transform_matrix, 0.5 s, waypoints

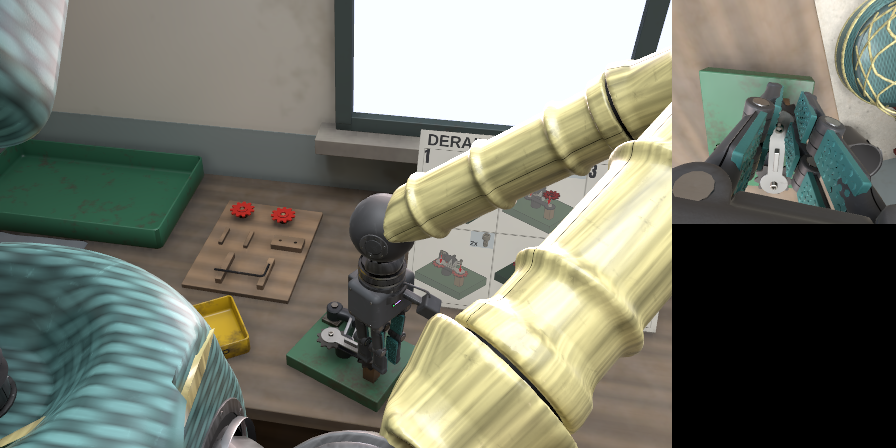R 529 -200 96, 0 0 -100, -80 60 0, 15. Camera -182 -251 897, 77 12 -62, 15 -99 -1
matrix: -0.599 -0.801 -0.003 0.529 -0.801 0.599 -0.004 -0.200 0.005 0.000 -1.000 0.096; gripper: 0.015

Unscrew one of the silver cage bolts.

matrix: -0.999 0.051 -0.003 0.524 0.051 0.999 0.000 -0.189 0.003 0.000 -1.000 0.096
